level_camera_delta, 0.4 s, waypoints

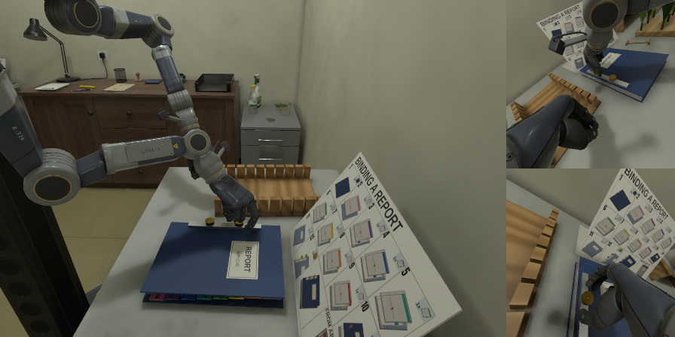R -33 500 627, 0 100 0, 91 0 -41, 42, tips 14 18 124, 24 75 125, 6 76 126, -10 40 62, -21 40 57. L -179 462 809, -20 96 -22, -87 -7 49, 0, tips 15 -42 124, 22 -51 126, 4 -49 125, -12 -51 122, -28 -53 109. Base. Camera 561, 0 48 88, 100 -1 0

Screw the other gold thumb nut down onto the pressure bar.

R500501500500412500501t500500500i500500500m500500500r500500503l500500502 L500500500500500500501t501497500i500502499m500500500l500500500 B500500500
